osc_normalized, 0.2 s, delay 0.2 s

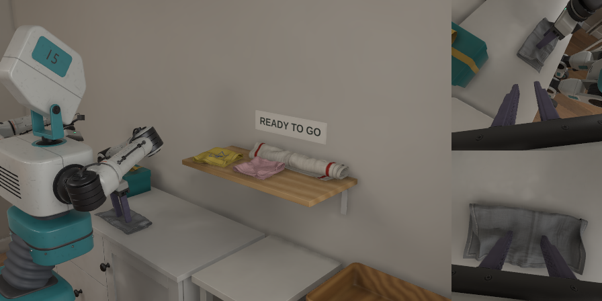R 394 140 59, 17 -1 -98, -6 -100 0, 60. L 380 397 206, 5 -53 -85, -77 -56 30, 32. Base. Camera -529 -1360 839, 68 68 -29, 71 -71 -1

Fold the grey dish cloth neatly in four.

[0.000, 0.000, -0.023, 0.000, 0.000, 0.000, 0.06, 0.000, 0.000, 0.000, 0.000, 0.000, 0.000, 0.50, 0.000, 0.000, 0.000]
